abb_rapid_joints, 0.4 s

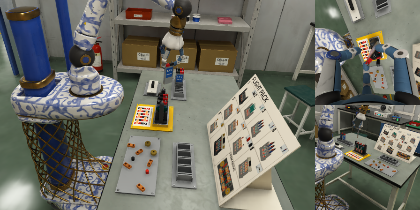R joints -35 19 -50 99 23 83 29, 443 9 250, -16 20 -97, 62 -74 -26, 44, tips 0 -26 144, 29 13 146, -29 13 146. Torso joints 528. Base. Camera 439 -1007 658, -3 85 -53, 100 6 4
MoveAbsJ [-35.2,18.8,-50.4,98.9,23.5,82.5,29.2], vmax, fine, tool0;
g_MoveTo 44.1;
Set_thumb [0.0,-26.4,144.5];
Set_index [29.2,13.0,145.7];
Set_middle [-29.1,12.8,145.7];
Set_torso [527.6];
Set_base [0.0,0.0,0.0];

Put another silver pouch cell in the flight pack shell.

MoveAbsJ [-32.9,16.5,-57.7,108.9,28.6,72.6,49.6], vmax, fine, tool0;
g_MoveTo 29.4;
Set_thumb [0.0,-26.2,144.4];
Set_index [18.9,10.8,142.9];
Set_middle [-18.3,10.4,142.8];
Set_base [0.0,0.1,0.0];
